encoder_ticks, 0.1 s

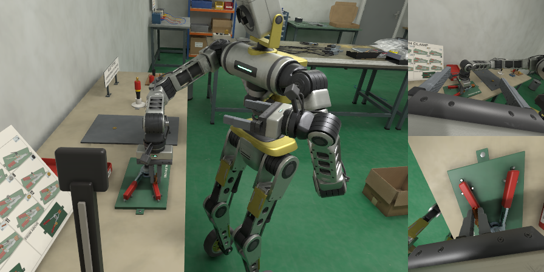R joints 65 3 -76 69 -117 92 3, 473 26 40, 0 0 -100, 86 -51 0, 11. L joints 3 33 40 129 -63 84 -31, 332 241 346, 41 -91 -7, -91 -41 2, 110. Torso joints 464. Base. Camera 802 756 648, -51 -72 -48, -83 55 6
2791,2088,1180,2835,714,3091,2081,11,2087,2424,2500,3520,1334,3004,1701,110,464,0,0,2048

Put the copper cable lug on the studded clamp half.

2790,2088,1180,2836,713,3090,2081,24,2087,2424,2500,3521,1334,3004,1701,110,464,0,0,2048
